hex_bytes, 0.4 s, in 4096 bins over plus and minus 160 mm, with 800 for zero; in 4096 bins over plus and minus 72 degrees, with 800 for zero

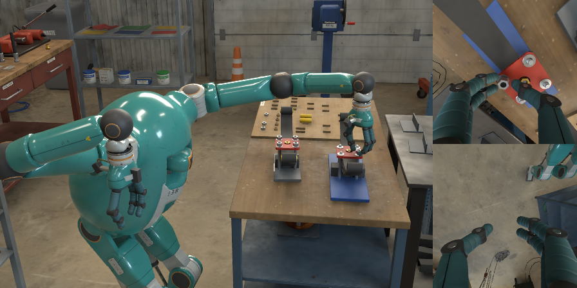R -234 653 1045, 0 100 0, 42 0 91, 40, tips 0 -29 145, 12 28 146, -12 28 146. L 455 758 1595, 0 100 0, -61 0 79, 21, tips 0 20 145, 12 -19 146, -12 -19 147. Base. Camera 886, -1 41 91, 100 4 0

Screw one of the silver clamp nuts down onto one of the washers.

800800800800800800AD380080080080080080080080080080080080080080080CEE38007AE80080085B80180086B801800800800
